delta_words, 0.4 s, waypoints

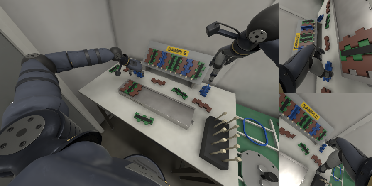R 319 254 340, 0 100 0, 48 0 88, 96, tips 15 -12 123, 21 106 124, 4 106 125, -13 107 122, -28 104 102. L -19 434 545, 3 91 41, -100 0 7, 51, tips 15 -2 125, 15 -92 126, 6 -43 74, -10 -40 66, -21 -39 59. Base. Head 29 50. Camera 526, 0 76 65, 100 0 0

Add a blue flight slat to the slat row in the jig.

R right 0 L left 9 down 11 away 56 tipaway 7 cw 27 tipright 2 open 1t500501500i500500500m500500500r500500500l500500500 B500500500
